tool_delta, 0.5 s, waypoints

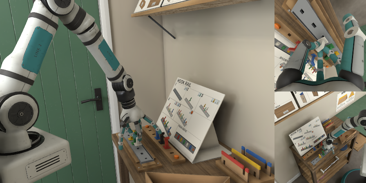R -29 467 1053, 19 98 9, -29 -3 96, 13, tips 0 -14 146, 89 -29 145, 9 12 146, -9 12 146, -89 -29 145. Base. Camera 548, -2 24 97, 100 7 0

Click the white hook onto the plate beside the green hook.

R502500504500500500487t500509495i500500500m498493496r503493496l500500500
